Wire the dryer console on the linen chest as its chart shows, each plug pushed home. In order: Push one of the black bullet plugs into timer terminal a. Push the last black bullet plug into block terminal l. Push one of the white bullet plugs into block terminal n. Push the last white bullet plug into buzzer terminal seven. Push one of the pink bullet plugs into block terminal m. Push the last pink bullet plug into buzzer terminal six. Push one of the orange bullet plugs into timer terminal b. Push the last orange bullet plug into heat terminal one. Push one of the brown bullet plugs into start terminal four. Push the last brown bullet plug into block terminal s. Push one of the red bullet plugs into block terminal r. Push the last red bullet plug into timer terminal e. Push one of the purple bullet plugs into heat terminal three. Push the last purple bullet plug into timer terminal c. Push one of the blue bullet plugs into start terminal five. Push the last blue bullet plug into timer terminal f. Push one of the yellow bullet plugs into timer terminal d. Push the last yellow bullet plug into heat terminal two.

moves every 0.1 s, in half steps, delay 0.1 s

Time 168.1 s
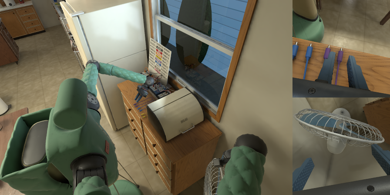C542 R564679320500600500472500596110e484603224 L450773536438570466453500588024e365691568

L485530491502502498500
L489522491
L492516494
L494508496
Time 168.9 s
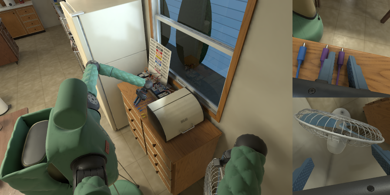C542 R564679320500600500472500596110e484603224 L446781535438571467454500589024e365692567

hold
hold
hold
L498498498
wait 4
L498476500500500496500
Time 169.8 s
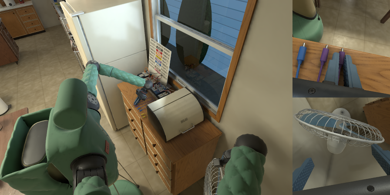C542 R564679320500600500472500596110e484603224 L446781535438571467454500589010e365692567

L494458506502500492500
L480446527505504482500
L467450548508506472500
L458456567510506467500
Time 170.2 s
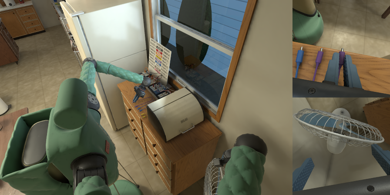C542 R564679320500600500472500596110e483603224 L444774539443577470455502589010e360685567

L451466579510508465500e423400477
L451476583510508465500e426408471
L450480589510508463500
L448484589512508463500
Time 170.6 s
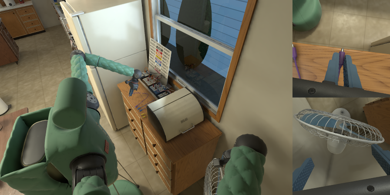C542 R564679320500600500472500596110e484602224 L435768555463590478461506592010e344664562

L450480587512508463500
L453478585510508463500
L458478588510508463500
L474478593512508463500
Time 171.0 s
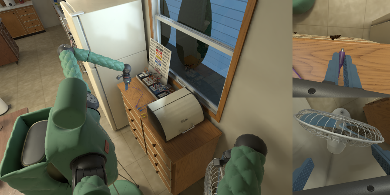C542 R564679320500600500472500596110e484602224 L426765571484598485468509594010e330646553

L496480594512508463500e463498478
L520482595512508463500
L543484585510508463500
L559484580510508463500
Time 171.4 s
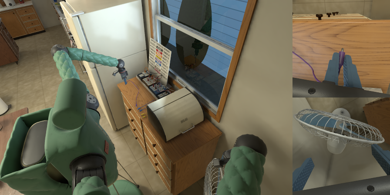C542 R564679320500600500472500596110e484602224 L425762591509599493476509597010e321643548

L568486572510506463500
L572486569512506463500
L572486569512508463500
L572486567512508463500
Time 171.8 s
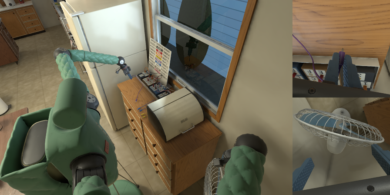C542 R564679320500600500472500596110e484603224 L438759607535594499483507598010e322651550

L574486569510508463500
L574488569510508463500
L572492567510508465500
L562502558510506469500
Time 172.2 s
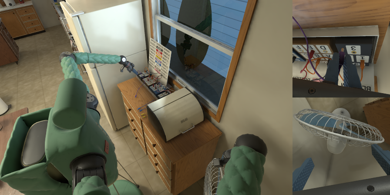C542 R564679320500600500472500596110e484603224 L455757624560580503491503600010e326662554

L551514545508504474500
L533520524
L516522507502500494500
L502516498
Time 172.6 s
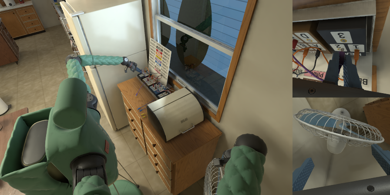C542 R564679320500600500472500596110e484603224 L463760633571570504494500600010e333670558

L498506498
hold
hold
hold
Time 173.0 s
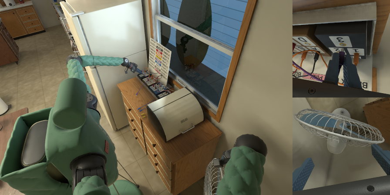C542 R564679320500600500472500596110e484603224 L464763633571570505494499600010e334671559

hold
hold
L500500496498500498500
L500504496
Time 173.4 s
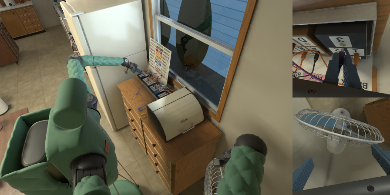C542 R564679320500600500472500596110e484603224 L464763633571570505494500600010e334671559

L500508496
L500508496
L498508496
L498508496
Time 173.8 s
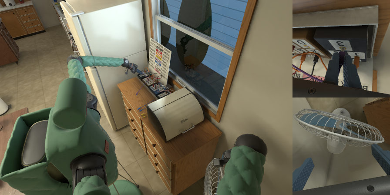C542 R564679320500600500472500596110e484603224 L464765633572569504494500600010e335672559

L498512496
L498514496
L498516496
L498518496
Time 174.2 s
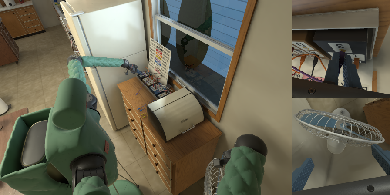C542 R564679320500600500472500596110e484602224 L464766633573568505494500600010e335673560

L498516496
hold
hold
hold
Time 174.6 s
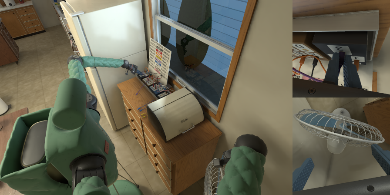C542 R564679320500600500472500596110e484602224 L464768633573568505494500600010e336673560

hold
L498504498
L498498498
L498496496
hold
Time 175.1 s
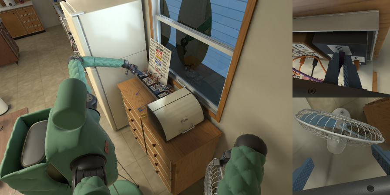C542 R564679320500600500472500596110e484602224 L464767633572569504494500600010e336673560

hold
L498496496500500500514
hold
hold
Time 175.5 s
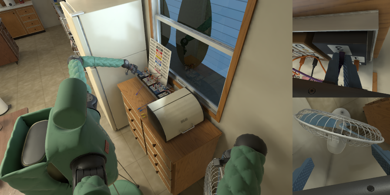C542 R564679320500600500472500596110e484603224 L464767633572569504494500600010e335673560

hold
hold
hold
L486478497
L472460496498500502500
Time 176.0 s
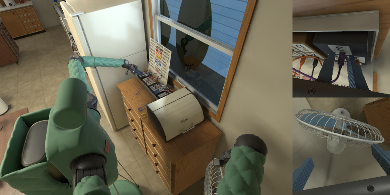C542 R564679320500600500472500596110e484603224 L464768632572569504494500600024e335673560

L464446494493494510500
L467444490487488519500
L473440486482484527500
L481444481480484529500
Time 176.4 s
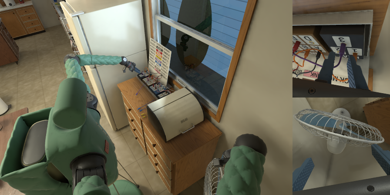C542 R564679320500600500472500596110e484603224 L459760632569572504491503600024e330667557

L490446473480482529500
L494450466480482529500e508492502
L495458456480482531500e512498505
L493470445480484529500e516498507
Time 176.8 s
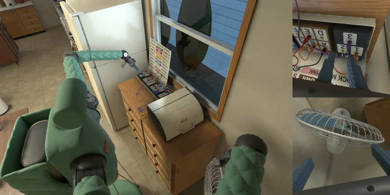C542 R564679320500600500472500596110e484603224 L456749628553585500477514596024e330662556

L494484439480484529500e521496509
L494490437480482531500
L496500438478482531500
L496504440478484529500
